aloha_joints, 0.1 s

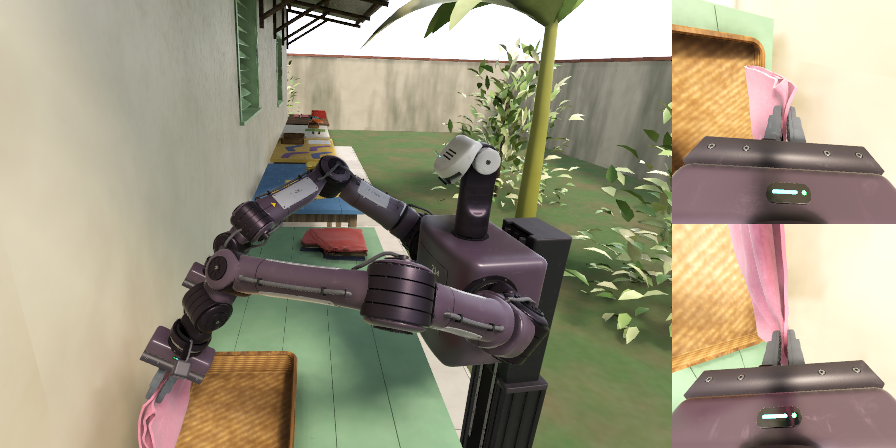R joints 124 15 -125 76 -60 10 68, 682 -109 1060, 50 -5 -87, 86 -8 50, 8. L joints 121 22 -124 73 -55 12 50, 707 149 1060, 50 -5 -87, 86 -9 50, 8. Torso joints 700. Base. Camera 501 799 1625, -16 -92 -35, -99 16 3
[2.116, 0.376, -2.170, 1.273, -0.963, 0.208, 0.866, 0.07, 2.156, 0.255, -2.177, 1.328, -1.047, 0.171, 1.188, 0.08, 0.700, 0.000, 0.000, 0.000]

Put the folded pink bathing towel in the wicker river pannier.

[2.117, 0.377, -2.170, 1.276, -0.962, 0.205, 0.867, 0.04, 2.157, 0.256, -2.177, 1.331, -1.046, 0.167, 1.190, 0.05, 0.700, 0.000, 0.000, 0.000]
